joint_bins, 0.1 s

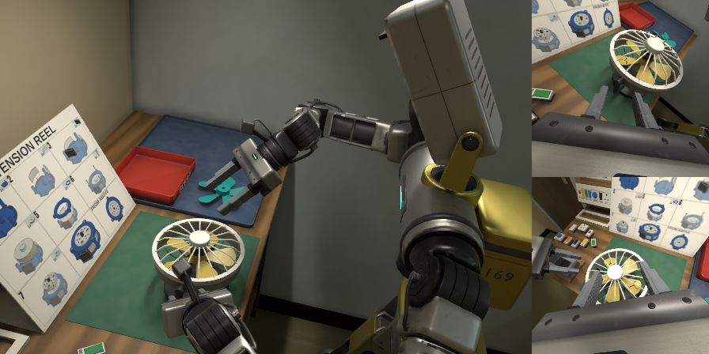R joints 77 27 -66 124 -132 82 49, 452 17 1095, 64 43 -64, 60 -79 7, 66. L joints 17 58 -15 118 -91 59 -25, 447 192 986, 42 -69 -58, -83 -55 6, 44. Torso joints 425. Base. Camera 259 761 1670, 12 -82 -56, -97 -22 12

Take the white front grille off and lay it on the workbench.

124 122 125 123 120 126 135 153 125 126 127 125 126 124 120 101 128 128 128 128
